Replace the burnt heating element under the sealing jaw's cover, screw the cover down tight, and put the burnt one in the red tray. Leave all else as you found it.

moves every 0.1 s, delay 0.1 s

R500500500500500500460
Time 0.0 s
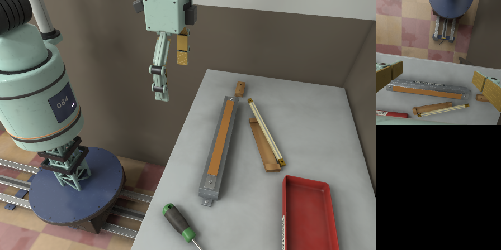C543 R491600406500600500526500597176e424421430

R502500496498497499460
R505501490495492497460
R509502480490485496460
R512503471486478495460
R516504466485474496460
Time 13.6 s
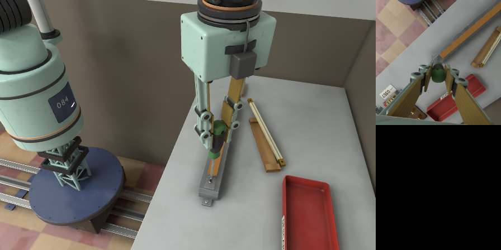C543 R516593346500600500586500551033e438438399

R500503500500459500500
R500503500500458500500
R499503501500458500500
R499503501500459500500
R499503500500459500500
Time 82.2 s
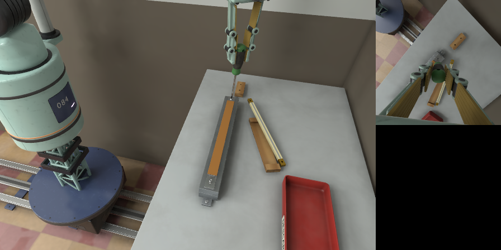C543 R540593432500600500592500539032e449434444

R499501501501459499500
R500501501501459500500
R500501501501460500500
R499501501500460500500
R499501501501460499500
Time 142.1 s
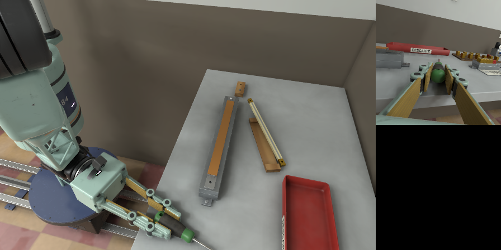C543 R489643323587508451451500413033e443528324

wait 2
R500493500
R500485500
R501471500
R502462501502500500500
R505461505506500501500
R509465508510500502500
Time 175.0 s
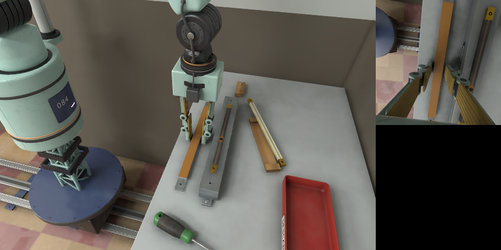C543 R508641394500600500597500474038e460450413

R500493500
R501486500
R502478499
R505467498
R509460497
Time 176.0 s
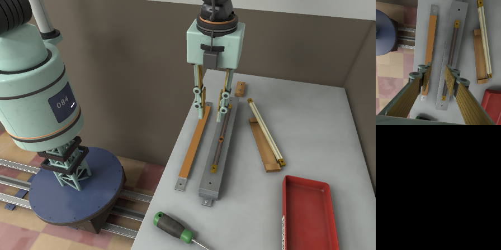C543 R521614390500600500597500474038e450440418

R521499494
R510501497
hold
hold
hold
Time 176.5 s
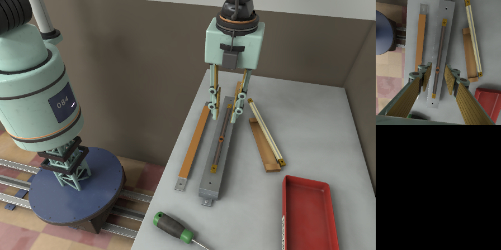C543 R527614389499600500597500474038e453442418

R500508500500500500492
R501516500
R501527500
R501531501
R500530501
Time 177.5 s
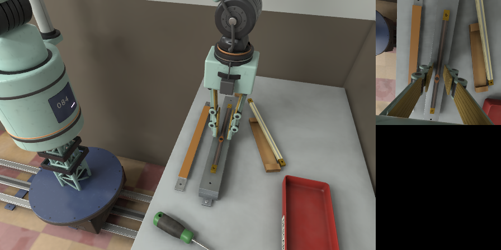C543 R527632389499600500597501474030e462452414

hold
hold
R500500500500500500471
hold
hold
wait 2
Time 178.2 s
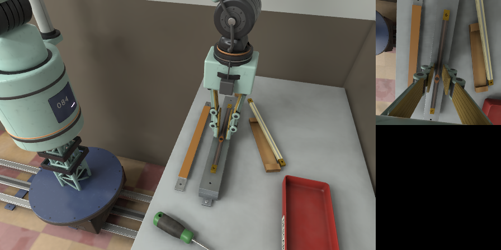C543 R527632389500600500597500474014e462452414

hold
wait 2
R500497500
R501494499
R502488497
R504485492
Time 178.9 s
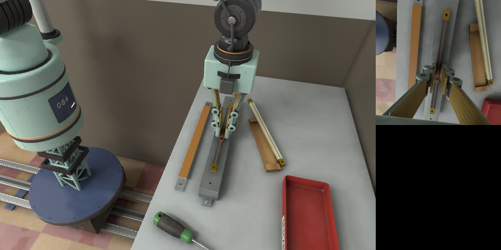C543 R527630389500600500597500474013e461451414

R510485479
R517489465
R524495453
R527499447
R528501444
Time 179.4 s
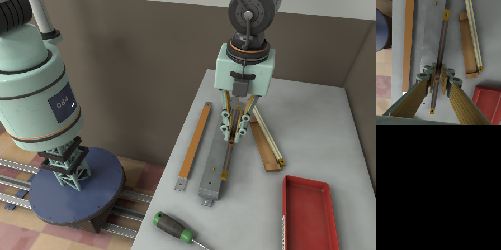C543 R534624376499600501597501474013e462453408

R528501443498499498500
R529500443
R528500443
R528501443
R528501444
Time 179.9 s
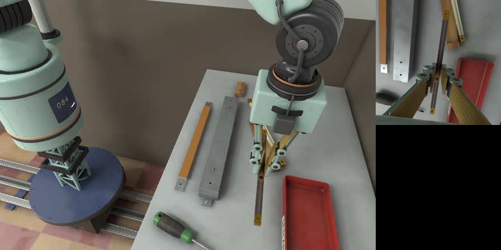C543 R550624344498600502597502475013e469472389

R529501444
R529501444
R527503448
R523506455
R517508469
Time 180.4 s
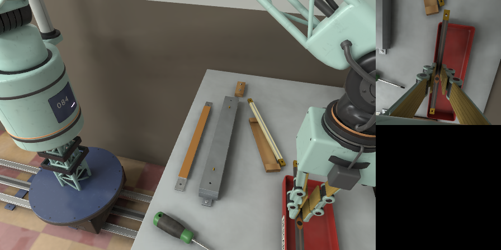C543 R563624319498600502597502475013e475491376

R510508482
R504505493
hold
hold
hold
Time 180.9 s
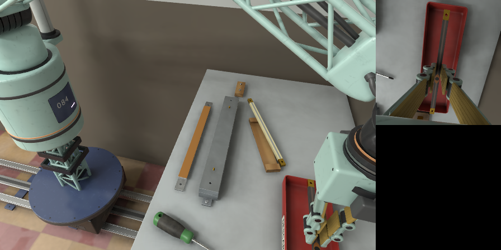C543 R568627310500600500597500475013e477500372

R500505500
R500511499500501500500
R499520499500502500500
R499525499
R500524500
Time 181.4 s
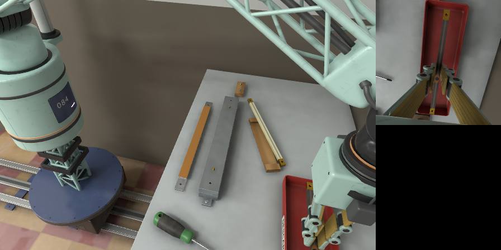C543 R568632310500600500597500474013e478502371

R500518500
R500511500
R500506500
hold
hold
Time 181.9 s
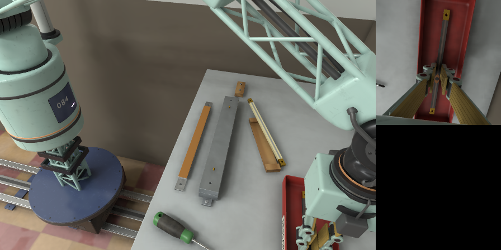C543 R568640310500600500596500473013e479506370

hold
R500500500
R500500500500501500513
hold
R500500500500500500500
hold
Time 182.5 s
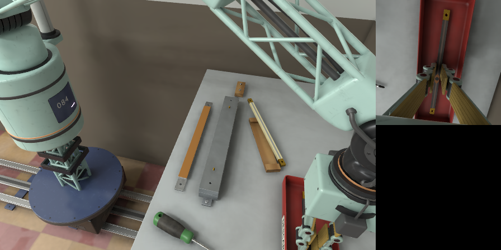C543 R568641310500600500596500473013e479506370

hold
hold
hold
hold
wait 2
R500495500500500500504
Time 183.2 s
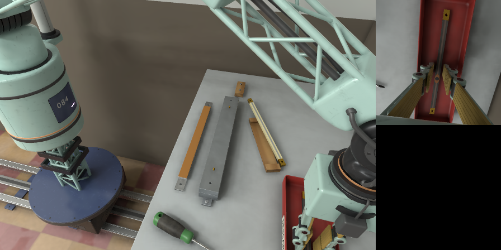C543 R568640310500600500596500473027e479506370

R500488500
R500476501
R500467503
R499464511500499500500
R498466521501498500500
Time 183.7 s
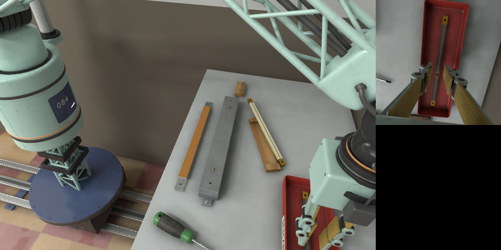C543 R568628311501600500596499473031e477498373

R498477536501496501500
R498487548501494501500
R499495557502492501500
R498497558502491501500
R497499558502491501500
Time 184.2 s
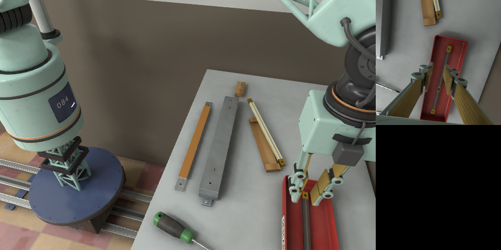C543 R567621332501600501599499483031e475484383

R497500560503491501500
R497500560503491501500
R498500559503491501500
R498500559503491501500
R498500559503491501500
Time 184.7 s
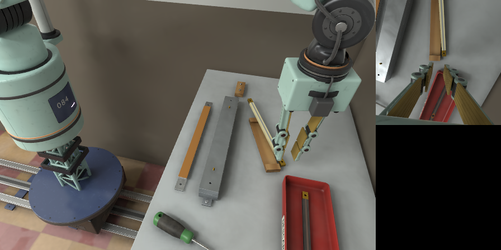C543 R565621363500600503600500499031e475472400

R498500559503492501500
R498500559503492501500
R498499556503492501500
R498499551503492500500
R498500538503494500500
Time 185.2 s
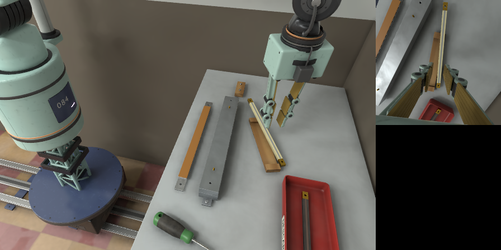C543 R563621393499600505599500514031e475465416

R499500524503496500500
R501500510
hold
hold
hold
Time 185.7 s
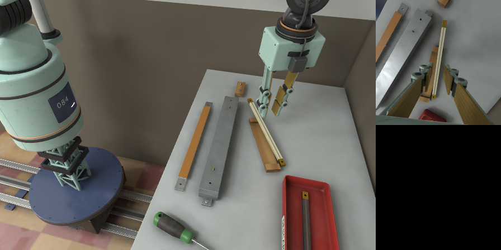C543 R563621402499600507598500519031e475463421

hold
hold
R500507500
R500516501
R501527502
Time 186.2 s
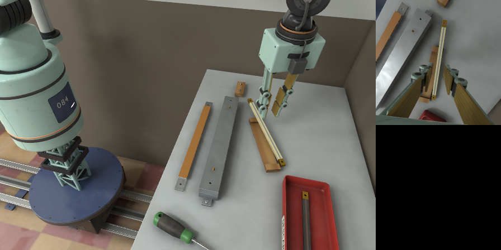C543 R563623402499600508598500519031e476463421

R500531502
R500530501
R500524501
R500516501
R500511500
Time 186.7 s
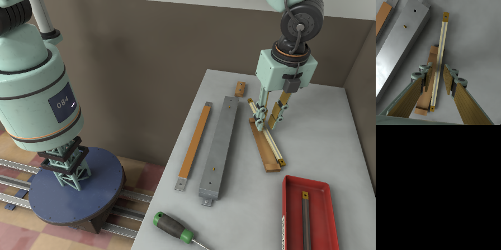C543 R563637403498600508598500519031e481471419

hold
hold
hold
R500500500500500500470
hold
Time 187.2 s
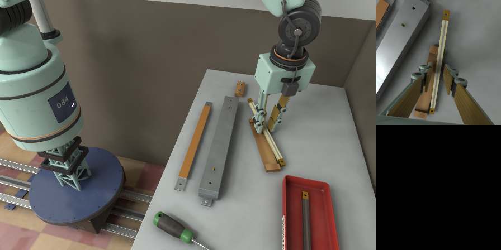C543 R563639403499600508598500519031e482472419

hold
hold
hold
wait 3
R500497500
R500493500
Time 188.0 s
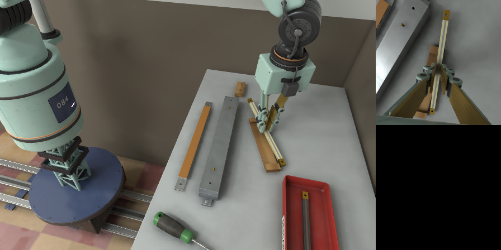C543 R563639403499600508598500519013e482472419

R499486500
R496480499
R488474496499502501500
R480472492499505501500
R468478488498510501500
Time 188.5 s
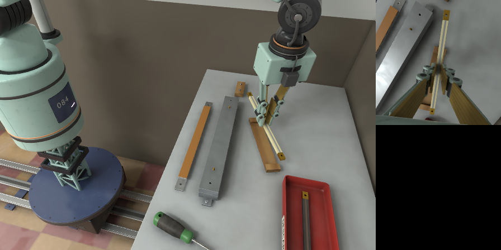C543 R560630401499600507599500517013e478467420

R457487485498515501500
R450495483497519501500
R449497482497521502500
R454502483497519502500
R461506486497515503500
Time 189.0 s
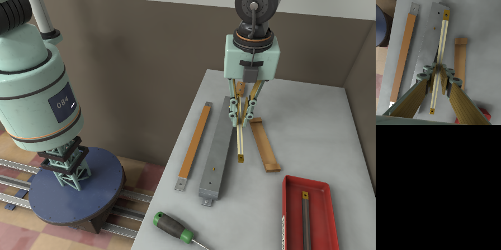C543 R537625393502600503599498486013e464452417

R473507490498509502500
R486506495499504502500
R495504498
hold
hold
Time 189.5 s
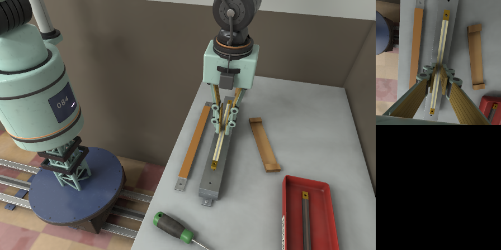C543 R527627389500600500597500475013e460449415

hold
R500503500500501500500
R500506500
R500508500
R500508500
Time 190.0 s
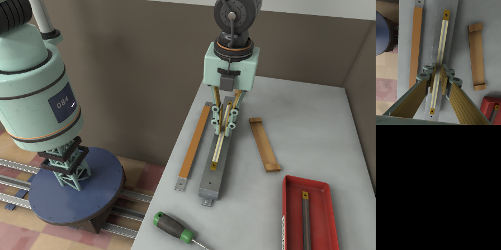C543 R527629389500600500597500474013e461450415

R500507500
R500505501
R500502500
hold
hold
R500501500499500500516
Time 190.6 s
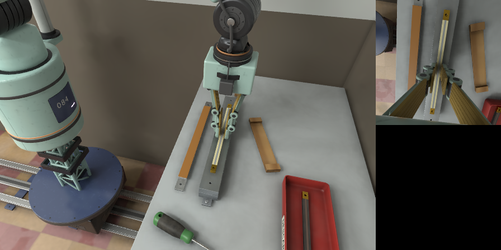C543 R527632389500600500597500474013e462452414

hold
hold
hold
hold
hold
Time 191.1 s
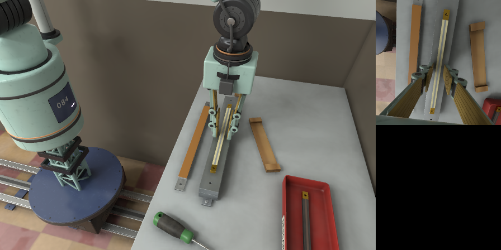C543 R527632389500600500597500474030e462452414

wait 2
R500498500500500500509
R499493501
R497485501
R491480502
R478482506
R465488509
